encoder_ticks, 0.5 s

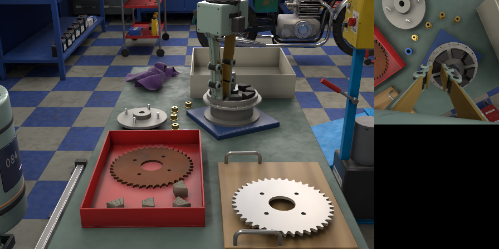R joints -15 34 116 0 30 55, 678 175 113, 0 0 -100, 64 77 0, 25. Torso joints 158. Camera 635 -1069 561, -4 91 -41, 100 4 -1
1876,2436,3372,2049,2384,2672,25,158

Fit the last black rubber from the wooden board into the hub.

1877,2426,3374,2049,2390,2672,30,158
